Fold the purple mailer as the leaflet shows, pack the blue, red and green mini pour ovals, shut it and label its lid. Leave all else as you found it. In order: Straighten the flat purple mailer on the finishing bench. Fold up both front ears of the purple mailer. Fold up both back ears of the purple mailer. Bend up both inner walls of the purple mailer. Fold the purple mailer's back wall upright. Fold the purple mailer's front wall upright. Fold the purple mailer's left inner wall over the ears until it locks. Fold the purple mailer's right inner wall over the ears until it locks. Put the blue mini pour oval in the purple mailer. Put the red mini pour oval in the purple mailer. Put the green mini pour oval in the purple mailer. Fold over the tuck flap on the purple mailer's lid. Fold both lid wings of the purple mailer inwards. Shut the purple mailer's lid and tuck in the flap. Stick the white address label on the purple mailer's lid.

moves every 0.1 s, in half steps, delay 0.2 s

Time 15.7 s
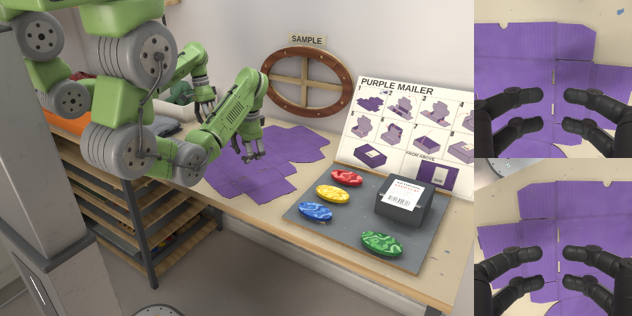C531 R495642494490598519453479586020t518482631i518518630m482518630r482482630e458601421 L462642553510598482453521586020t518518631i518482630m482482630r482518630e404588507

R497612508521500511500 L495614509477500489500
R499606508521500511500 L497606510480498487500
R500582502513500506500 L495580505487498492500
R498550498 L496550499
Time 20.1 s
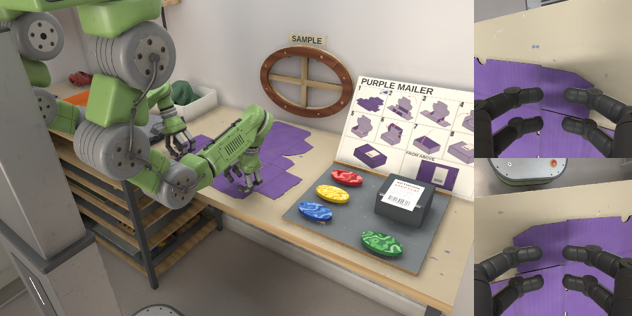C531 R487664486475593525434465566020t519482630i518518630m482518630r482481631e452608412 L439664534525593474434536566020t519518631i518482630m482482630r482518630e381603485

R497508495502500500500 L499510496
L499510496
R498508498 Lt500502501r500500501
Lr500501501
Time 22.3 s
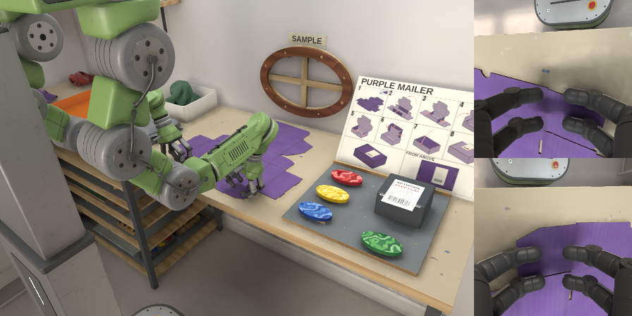C531 R489667485472593524429463560021t518481631i518518630m482518630r482483631e454610414 L436665526529593476429537560020t518518631i518482630m482482630r482519632e376606477

L551480593509498493500
L550490595511500492500
Rt500499501 L550492597513500492500
L550496597514498490500
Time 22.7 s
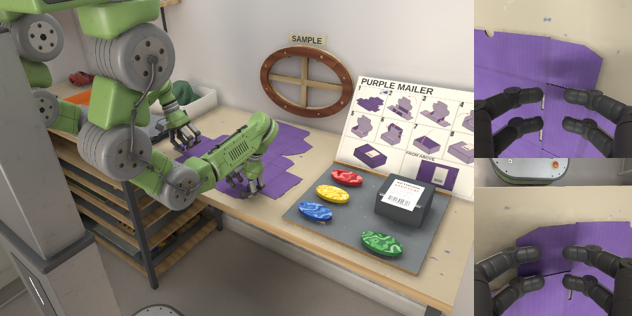C531 R489667485472593524429463560021t519481631i518518630m482518630r482482631e454610414 L446658544533593481430537561020t518518631i518482630m482482630r482518631e386602493

L552498597514498490500
L552500595515498492500
Rt500499501 L551506593515498492500
L550524584513498492500
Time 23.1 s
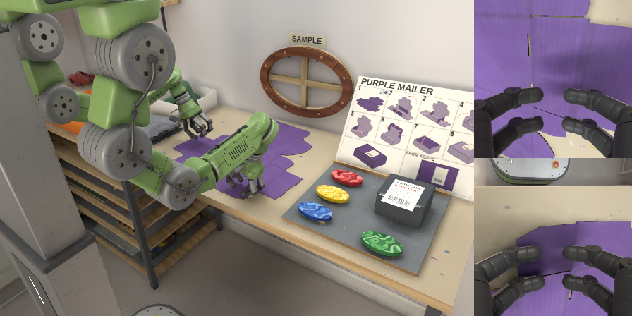C531 R489667485473593524428463560021t519481631i518518630m482518630r482482631e454610413 L456657562538592488432537564020t518518631i518482630m482482630r482518631e392600504

Rt500500501 L542542569511498494500
L524542540
L506532511
L495520495
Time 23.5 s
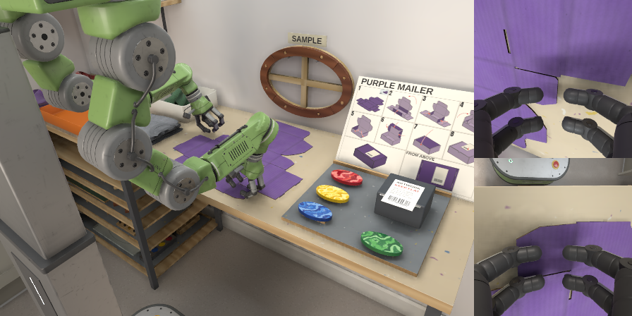C531 R489667485473593524428464559021t519481631i518518630m482518630r482482631e453610413 L466662580542590495434535566020t518518631i518482630m482482630r482518631e400595517

L493510491
Rt499500500 L489504490
Rr500495501 L486502488500498500500
L479500489500496500500
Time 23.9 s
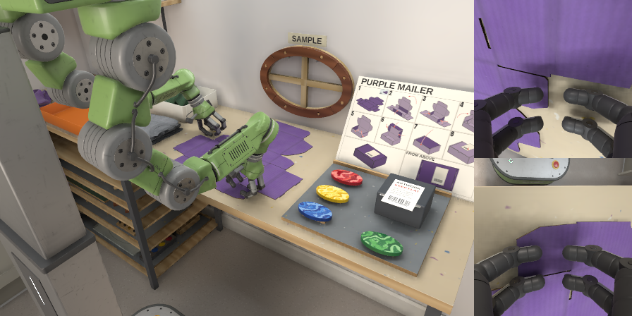C531 R489667485473593524428463559020t519482631i518518630m482518630r482483631e453610413 L466666581543590496433534566020t518518631i518482630m482482630r482518631e400595518

L477500490500494500500
Rr500495502 L477500490500494500500
L477500490500494500500t501500500
L477502490500494500500
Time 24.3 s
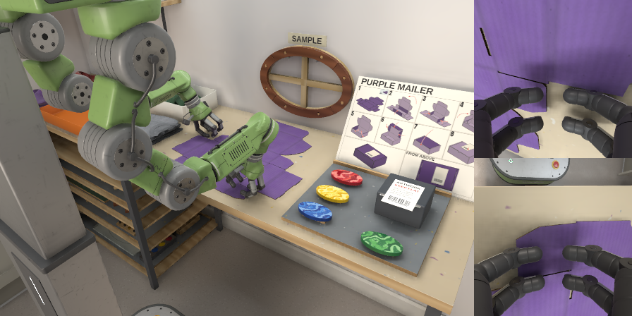C531 R489667485472593524428463559020t518482631i518518630m482518630r482482630e453610413 L462666579543590498432534565020t518518631i518482630m482482630r482518631e397598515

L481502493500494500500
L485502494t500501500
Rr500495502 L491502495498496500500
Rt501500500r500495503 L494500497
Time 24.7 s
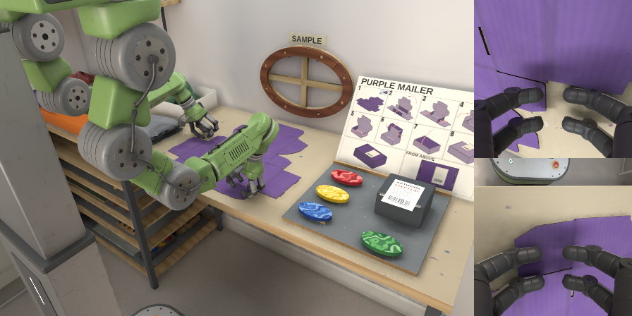C531 R489667485472593524428463559020t518482631i518518630m482518630r482482630e454610413 L458667578543590500429534561019t519517630i518482630m482482630r482518631e394601511

hold
Rt501501500
hold
Lt500502501
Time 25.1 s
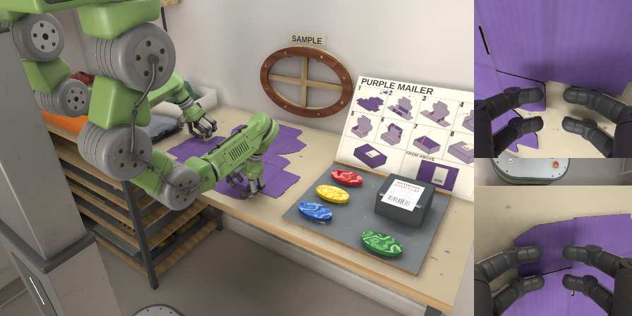C531 R489667485473593524428463559020t519482631i518518630m482518630r482482631e454610413 L457667577543590500428534560020t519517630i518482630m482482630r482518631e394601510

hold
L500498498t499502501
R498500498 L502488500
R499492496 L498474498
R499484494500500502500r500496501 L484460473499502506500t500499500
R501478492498500498500r500500499 L462460442496504514500
R506474487495502493500r500503498 L448472417495506517500
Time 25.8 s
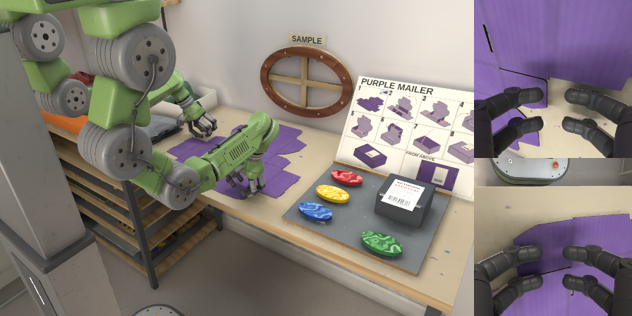C531 R489666485472593524428463559020t519482631i518518630m482518630r482479633e454610413 L457664578543590500428534560021t518519631i518482630m482482630r482518631e393601510

R511474479492502489500r500504498 L439488406495506517500
R511484477490500488500 L438500404493506517500
R511498479488500488500 L440504404493504517500
R511514483488502488500 L439508406493504517500
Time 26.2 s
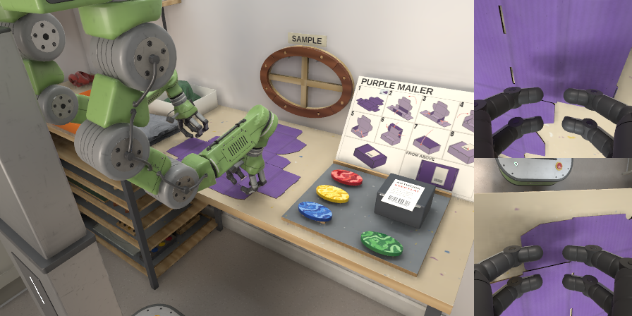C531 R490662482476595521428468561019t519482631i518518630m482518630r482480631e453608413 L447659563533594497427528562020t518518631i518482630m482482630r482518631e388602498

R511524483490502488500 L439512406493506517500
R506528487493500491500 L444528415493506519500
R503524490497500493500e496504497 L454542428493506517500e476514458
R501522496 L472546455494504511500
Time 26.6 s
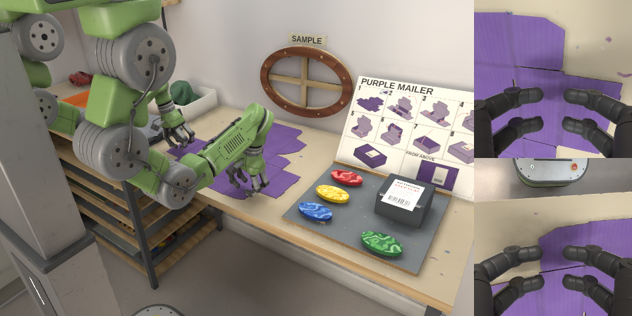C531 R493664478484598513426479564019t519482631i518518630m482518630r482482631e452609412 L434660544522597493425522563020t518518631i518482630m482482630r482518631e380604483

R500518498 L489538482
R500512500 L496522497
hold
R498500500
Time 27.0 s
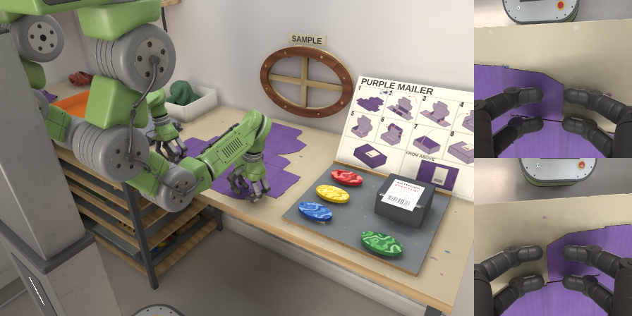C531 R494669477487598512425482564019t519482631i518518630m482518630r482482631e452609412 L428669534514598489426518565020t518518631i518482630m482482630r482518631e377607477

Rt499499500 L500500498
Lt501501500
R495500503 L500502498
R491500507 L503502496
R488500510 L505502493t500501501
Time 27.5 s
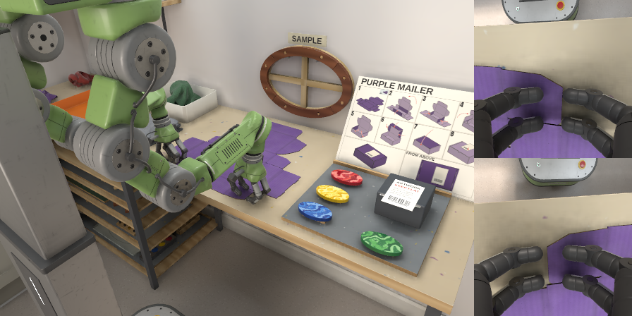C531 R494669477487598512425482564020t518482630i518518630m482518630r482482630e452610412 L428669534513598489426518564020t519518630i518482630m482482630r482518630e377607477

R489500508 L507502491
R493500505500500500500t500500501 L505502493
R495498503 L505502493t500499501
R495492503502500502500 L503494494
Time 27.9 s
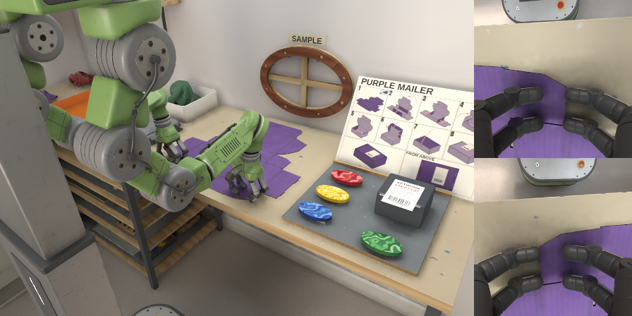C531 R492669479487599512425483564022t518480631i518518630m482518630r482480631e452610412 L429669534513599489426517565022t519520631i518482630m482482630r482520631e377607477

R495482503 L503484494496500497500r500497500
R493472503503500505500t501504499r500504499 L505474495497498495500t500497498i500502499m500502499r500496498
R491466505505500505500t501505498 L507466491495498493500t500494496i500505498m500505498r500492496
R487462506510500512500r500505498 L512462488492500489500i500506498m500506498
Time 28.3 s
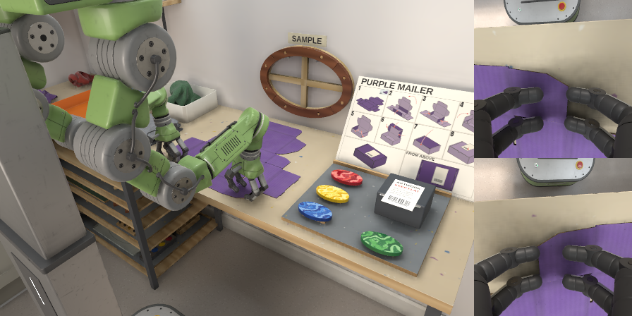C531 R492667479486598512425482564023t518479632i518518630m482518630r482479632e452609412 L429667533514598488426518564023t519521632i518482630m482482630r482521632e377606477

R482460511516500517500t500506497 L517460484487502482500r500492496
R477462517517500521500t500507497r500506497 L521462479483500479500i500501500m500501500r500494498
R472464522519500523500t500504498i500498499m500498499r500505498 L526464476479500479500t500497500
R468470525519500523500t500503499i500495498m500495498r500505499 L530472472479500479500r500498500
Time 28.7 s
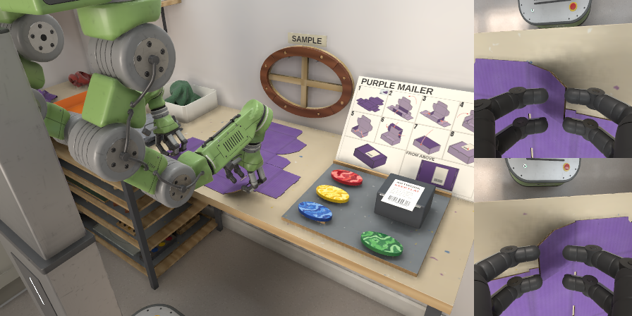C531 R489657481477595521428469562021t519481630i518518630m482518630r482482630e452606412 L432658531524595481428531562014t519517628i518487628m482487628r482517628e377603478

R466476527519500523500t500502500i500494497m500494497r500503499 L533476471479500477500i500498501m500498501
R465482529520500525500t500502500i500495498m500495498r500504499 L535482467480500475500r500500502
R465488529519500523500t500501501i500498500m500498500r500502500 L537490467479500477500i500498501m500498501r500501502
R463496529514500514500t500499502i500501501m500501501r500500501 L538498465486500486500t500502503i500498501m500498501
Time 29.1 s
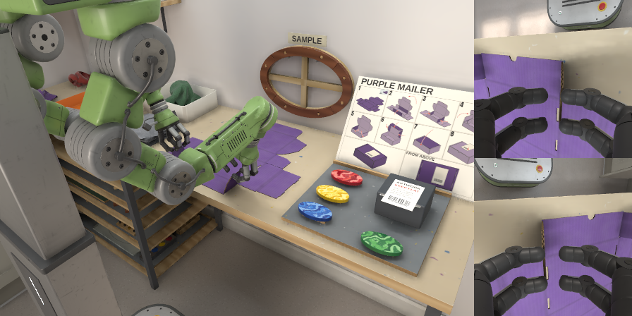C531 R483652487464588531433453557012t519485628i518513628m482513628r482486628e452605412 L437652526536588470433547557013t519515628i518486629m482486629r482515628e377601479

R463502529i500503502m500503502r500498502 L535504467
R468510525502500502500t500495503i500506502m500506502r500495502 L531512470t500503502i500497501m500497501r500505503
R470518522t500494503r500495502 L526518474
R473530520 L526528476
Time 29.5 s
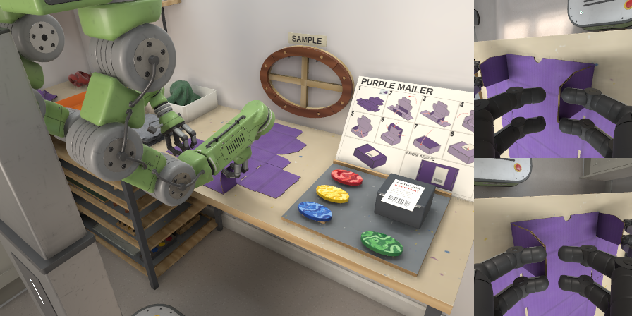C531 R476651493457582538437443553012t519486629i518514629m482514629r482486629e452605412 L445652520543582463437557553016t519516630i518484630m482484630r482515629e377601478

R475538520t500499501 L526538478500500498500r500501500
R479546517 L519546481t499501500
R486546510 L512544488
R493530503t499500500 L505530493
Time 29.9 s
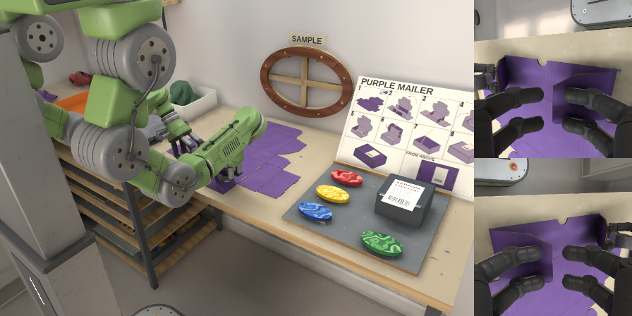C531 R470659498456582537438443553020t519481631i518518630m482518630r482482630e452608412 L451660515543582463438557554020t519518630i518482631m482482631r482518630e377605477

R498506498 L498508498
R510474487499500496500 L487476508504500503500
R524450477495500493500 L473450520505500507500
R541438470490500488500 L464436537510500512500
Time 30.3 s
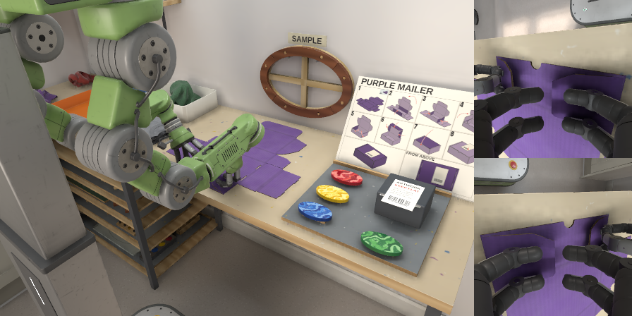C531 R470663498457582537438443553020t518482631i518518630m482518630r482482631e452609412 L451663514543582463438557553020t518518630i518482631m482482631r482518630e377606477

R557442468486500484500t501500500 L460442551514500516500t501500500
R574456479483500481500 L467454568517500519500
R586472491481500479500 L477472584517500521500t500499500
R599488503484500483500 L489488597513500518500
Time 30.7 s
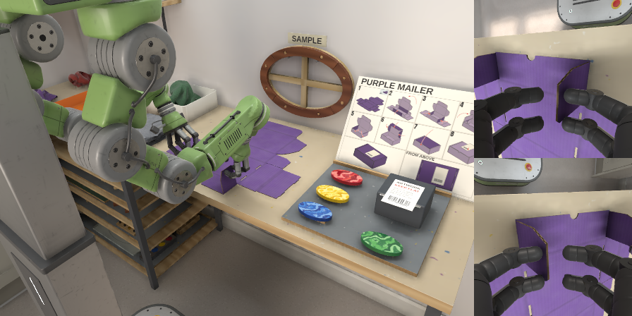C531 R482650492466589530432455558020t519482631i518518630m482518630r482482631e454604415 L443651525535589471432545558020t519519631i518482631m482482631r482518630e378600480

R603502514490500488500 L496502605510500514500
R601510525492500489500 L510510605509500509500
R597512539492500489500 L523512603509500509500
R587512556492500489500 L543512593511500510500
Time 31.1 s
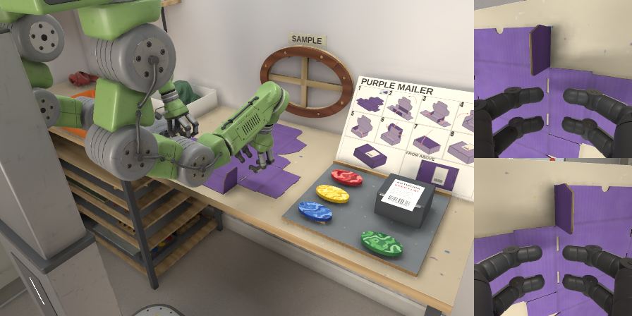C531 R500650494474594522429466561020t519482631i518518630m482518630r482482631e462602423 L442650543526594477429534561020t518518630i518482631m482482631r482518630e384598490

R579514569494500489500 L558516588511500510500
R569522577494500489500 L567522581511500508500
R563532576494500489500 L566532573511500508500
R549556562494500489500 L554556557511500508500
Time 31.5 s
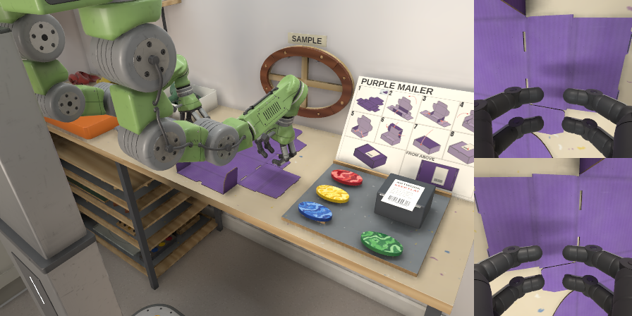C531 R520654507481597516426475563020t519482631i518518630m482518630r482482631e479597441 L453654565518597483427525563020t518518630i518482631m482482631r482518630e399593511

R532572543496500489500 L537572538509498507500
R513554520497502491500 L518554517508498503500
R503520507
L499500496504500499500
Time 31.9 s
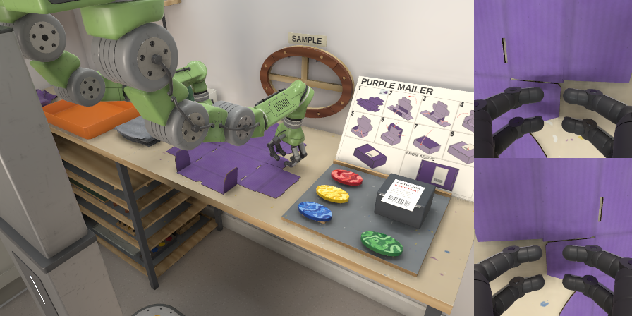C531 R528665517485598511425482564020t519482631i518518630m482518630r482482631e486593451 L461666574513598487425518564020t518518630i518482631m482482631r482518630e407589520

hold
hold
hold
L502502500
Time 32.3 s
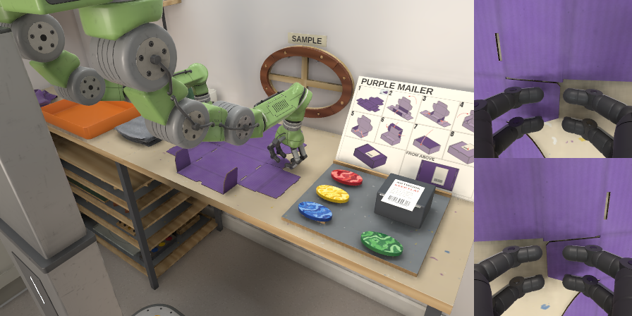C531 R528666517487598511425483564020t519482631i518518630m482518630r482482631e486594452 L461666574513598489425517564020t518518630i518482631m482482631r482518630e408590520

R500500500 L502502500
hold
L498498498
hold
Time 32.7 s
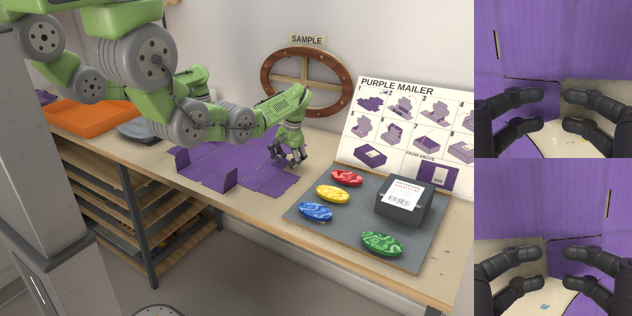C531 R528666518487598511425483564020t519482631i518518630m482518630r482482631e486594452 L462667575513598489425517564020t518518630i518482631m482482631r482518630e408590520

hold
R498510500 L496508497
R498520500 L497518495
R494518501 L501516494
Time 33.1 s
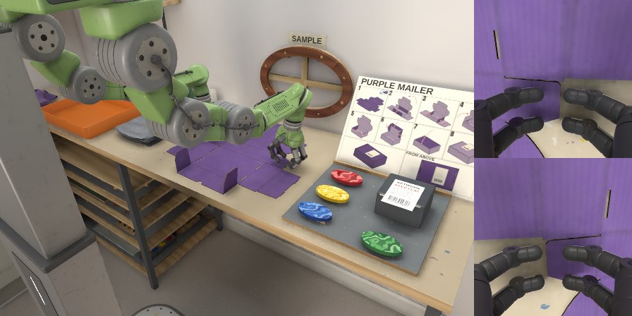C531 R528666518487598512425483564020t519482631i518518630m482518630r482482631e486594452 L462667575513598489425517564020t518518630i518482631m482482631r482518630e408590520

R491504505 L505504491
R487500506 L508502487r500500501
R489500506 L508502487
R491500505 L505502491t501501501
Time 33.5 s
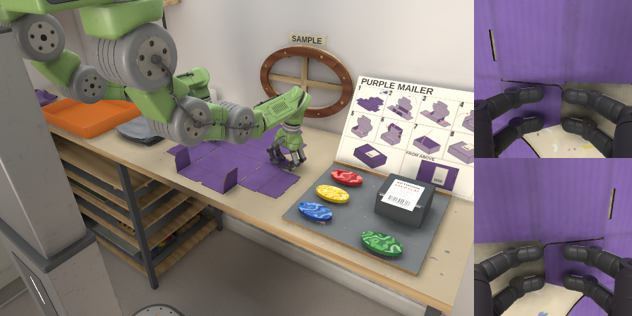C531 R527669519487599511425483564020t519482630i518518630m482518630r482482631e486594453 L462670574513599489425517564019t518517630i518482631m482482631r482518630e409590520

R493500503 L505500493
R496492501502500502500t499502499 L503494492498500498500
R494482501t499503499r500502499 L503484492496500497500t500498500r500498500
R493470503503500505500r500503499 L503472492497500495500r500497499
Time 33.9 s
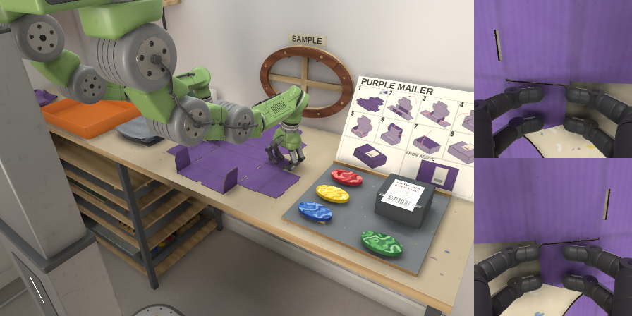C531 R526669519487599511425483564022t519480631i518518630m482518630r482480631e486594453 L463669573513599489425517564022t519520631i518482631m482482631r482520631e409590520

R491464505505500505500t500504499 L507464491495500493500t500496498r500496498
R487460508511500510500t500505498r500504498 L510460485490500488500r500495498
R482458511516500517500t500506498 L515458482486500484500t500495498r500494498
R477458517517500521500r500505499 L519460479483500479500t499494498r500494498
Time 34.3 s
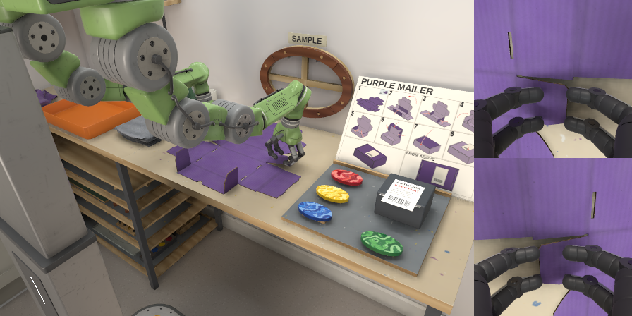C531 R526663520485598514426480564023t518479632i518518630m482518630r482480631e486593452 L464664573516598487426521564023t519521632i518482631m482482631r482521632e408589519

R473464520519500523500t500506498r500504499 L524464473481500479500r500494498
R468470525519500523500 L531472470479500477500t499495499
R466476527520500525500 L533478467477502476500
R463482529520500525500t500501501 L536484465477500476500t500500501
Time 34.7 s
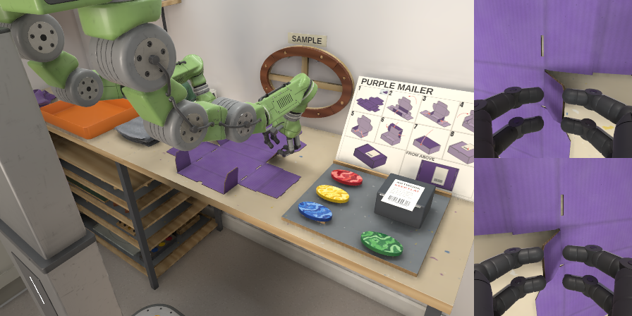C531 R521654523472592525430462560018t518484629i518518630m482518630r482485629e487591451 L468655569529593476430538560018t518516629i518482631m482482631r482516629e406587521

R463488529519500523500t501500502r500498502 L536490465481500479500t500502502r500501502
R461496531512500514500t501498503r500497503 L536498465488500486500t500504503r500503503
R461504529t501497503r500496503 L536504465493500493500t500505504r500504503
R464512525502500502500t500496503 L531512468r500505503
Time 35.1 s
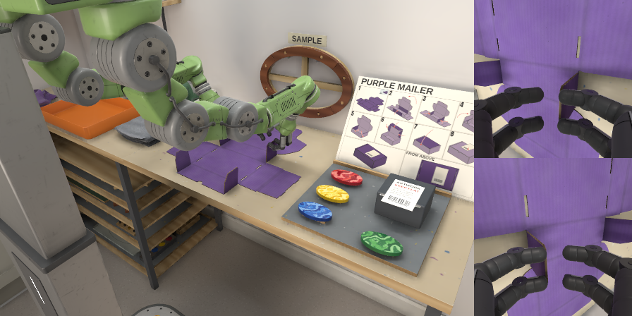C531 R514651530458583536437444554016t518486629i518518630m482518630r482486629e488591450 L475651563542583464437555554015t518513628i518482631m482482631r482513628e406586522

R470516522t500497502r500498500 L526516474t500502500
R472526522t500497500 L524528475
R473538520t500498500r500500499 L524538473r500501500
R478546515 L519544479
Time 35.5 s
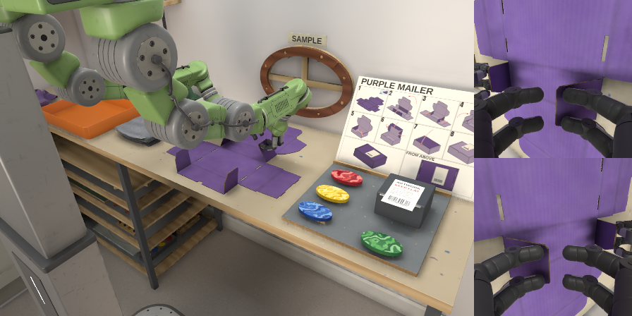C531 R508654535456582537438443553019t519483632i518518630m482518630r482482631e486591452 L482654557544582463438557553020t518518631i518482631m482482631r482518631e409587520

R484546510 L512544488
R493528503t500499500 L505528493r500501500
R498506498 L498508498502500500500
R510474487499500496500e499508492 L485476508504500503500
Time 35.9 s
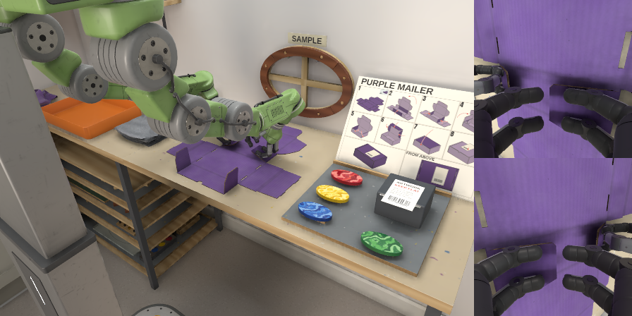C531 R504663539456582537438443553020t519482631i518518630m482518630r482482630e485593455 L486663554544582462438558553020t518518630i518482631m482482631r482518631e412589520

R522450475495500493500e498508486 L471448518505500505500t501500500
R534436461492500489500e499502482 L456436526510500512500e481498495
R537442445486500484500t500501500e503498492 L441440528514500516500e479500491
R529454428483500481500 L424456519517500521500
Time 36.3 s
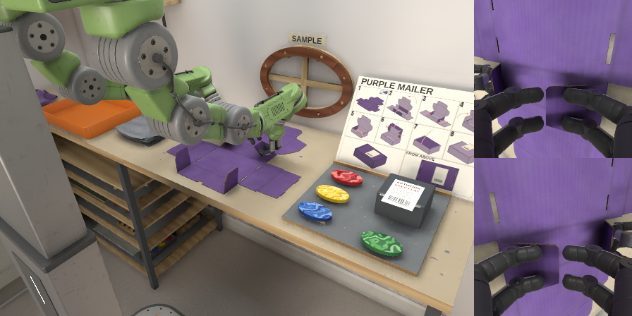C531 R507657536459584535436446555021t519481631i518518630m482518630r482482630e485594453 L482657557541584465436554555020t519518630i518482631m482482631r482518631e410588519

R523470414481500479500 L411470511517500521500
R525490405483500481500 L401490509515500519500
R533500402486500484500 L396502519514502516500t499500500
R540510399486500486500 L393512522512502516500
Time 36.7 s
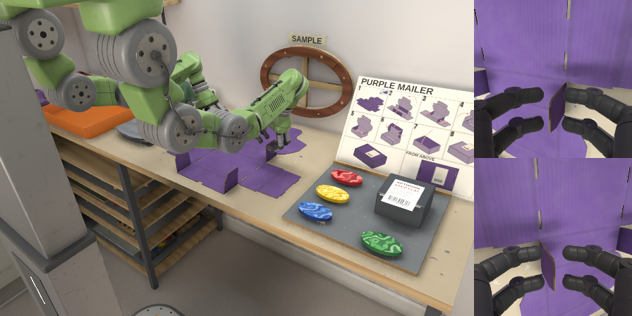C531 R514649520472593525430462560020t519482631i518518630m482518630r482482630e482596447 L466649561530592476430538560020t519518630i518482631m482482631r482518631e403590514

R542518399486500488500 L395516525510500516500
R537530402486500488500 L400530521510500516500
R530546407488500486500 L407546516512500516500
R520566424488498486500 L422568504512500516500
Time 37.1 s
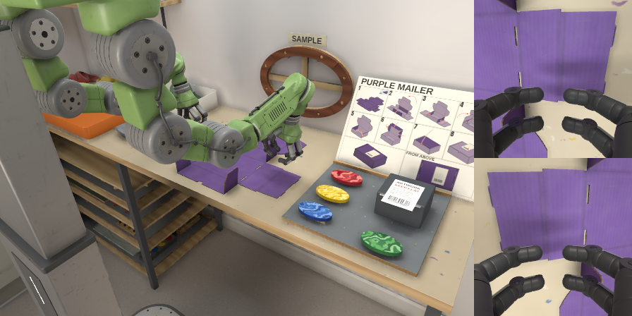C531 R522652500481597517427475563020t519482631i518518630m482518630r482482630e478600437 L445652566520597484427526563020t518518630i518482631m482482631r482518631e395594509

R509578443488498486500 L441578499512500514500
R503556468491500491500 L468556497509500509500
R500524488 L488522498
hold
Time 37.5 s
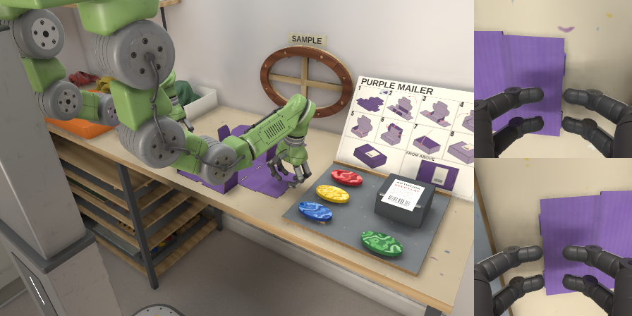C531 R526665485490599509425487564020t519482631i518518630m482518630r482482630e474606430 L430666567510599491425514564020t518518630i518482631m482482631r482518631e389601505

hold
hold
hold
R496496497
L498496498
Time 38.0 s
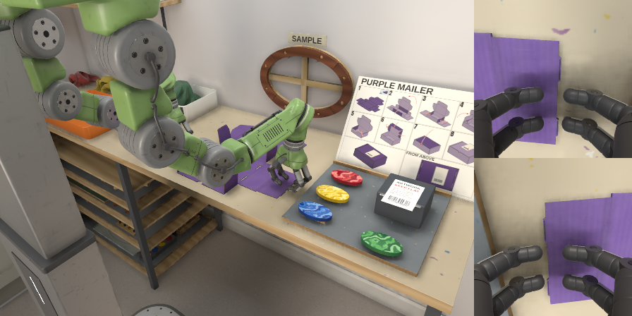C531 R526667485491599508425488565020t519482631i518518630m482518630r482482630e473607429 L429667568509599492425512565020t518518630i518482631m482482631r482518631e389602503

hold
hold
hold
R502510500 L498512498
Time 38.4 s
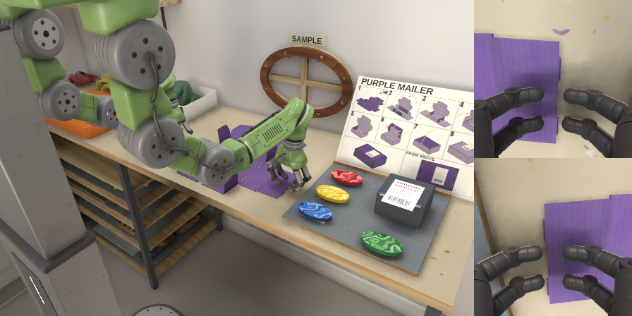C531 R526666485491599508425488565020t519482631i518518630m482518630r482482630e473607429 L429667568509599492425512565020t518518630i518482631m482482631r482518631e389602503

R502522500 L499522496
R497518504 L503518494
R493504507 L507506493
R489500508 L510500489
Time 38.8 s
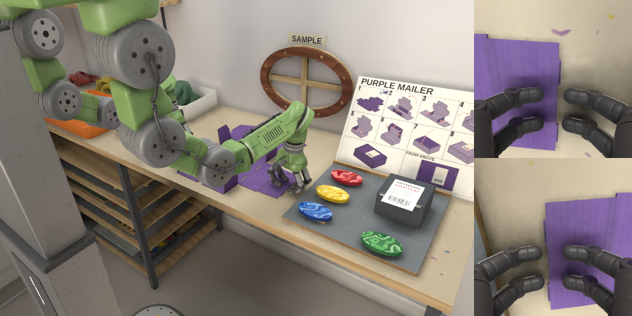C531 R526669485491599508425488565020t519482631i518518630m482518630r482482630e473608429 L429670567509599492425512564020t518518630i518482631m482482631r482518631e388602503

R487500506 L510500487
R491500505 L507500491
R493498503 Lt501500500r500499500
R496492501504498503500 L503492494497500495500t501498500
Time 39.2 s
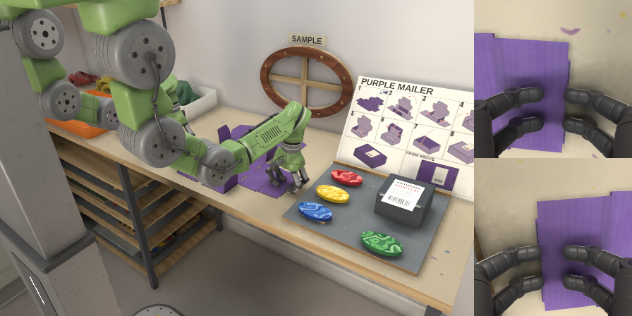C531 R524669486491599508425488565021t519481631i518518630m482518630r482481631e473608430 L431669566509599493425512565021t518519631i518482631m482482631r482520631e389603502

R496482501505498507500t499502499 L501482494493500493500
R495470503509500509500t499503498r500503499 L503472494491500491500r500497499
R493464505510502512500t499504498 L505466493492500489500t500496499r500496499
R489462506512500514500t500505498r500504499 L510462489488500486500
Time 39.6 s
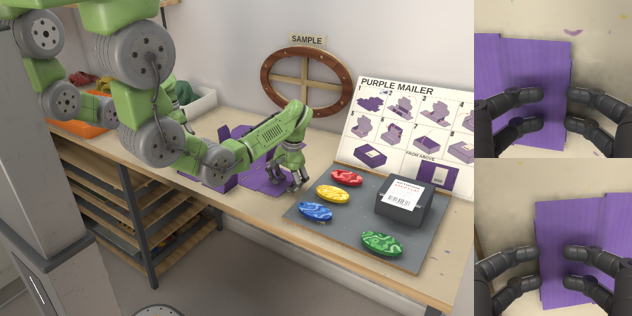C531 R524667487488599510424485564023t518479632i518518630m482518630r482480631e473608430 L431667565512599490425516564022t519521632i518482631m482482631r482521632e389602503

R482460511515500519500 L514460486485500481500t500495498r500495498
R478462515517500521500r500505498 L521460483483500479500t500494497r500494497
R473464520519500523500t500506497 L524464477481500477500r500494497
R468470525521500523500t500506498r500505499 L530470472479500477500t499494498r500494498
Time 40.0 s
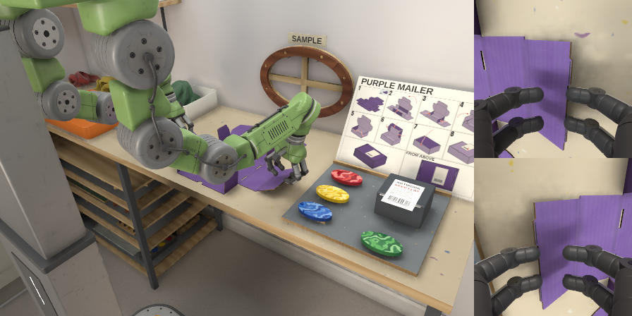C531 R522659488479596519427471562023t518479631i518518630m482518630r482480631e475605429 L433659564522596482427529562022t519521632i518482631m482482631r482520631e388599505

R466476527520500525500t500505499 L533476471479500477500
R463482529520500525500t500503501 L535482467479500477500r500498501
R463490531519500523500t500501501 L537490467479500477500t500500502r500500502
R461498531512500516500t501499502r500498502 L537498467486500484500t500502502r500502502
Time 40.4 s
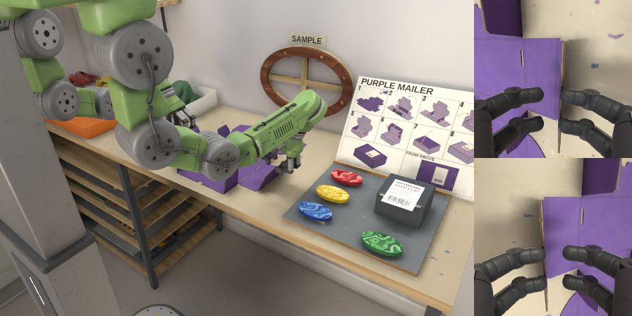C531 R516652493464588531433452557016t518486628i518518630m482518630r482485629e476603429 L439653559536588470433547557016t518514628i518482631m482482631r482514628e387596506

R461504531t501497502r500497502 L535504467t500504503r500503503
R463512529502500502500t501496503r500496503 L535512467t500505503r500504503
R466520527t500496503r500495503 L533520469t500505503r500505503
R466524525t500496502r500495502 L531524470r500506503
